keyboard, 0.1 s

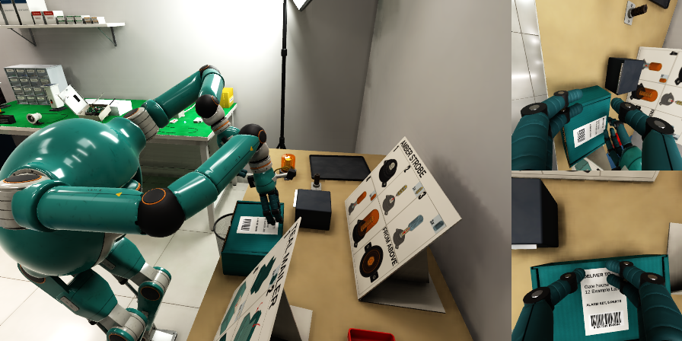R 50 506 668, 27 95 -12, -16 -8 -99, 29, tips 0 -25 146, 12 20 147, -12 22 147. L -28 446 843, 53 83 -17, 82 -55 -12, 39, tips 0 29 146, 12 -28 146, -12 -27 147. Base. Camera 615, -1 48 88, 100 2 0

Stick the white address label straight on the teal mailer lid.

R> a9 r17 s7 k1 q2 z15 thumb 0 3 0 middle 0 -3 0
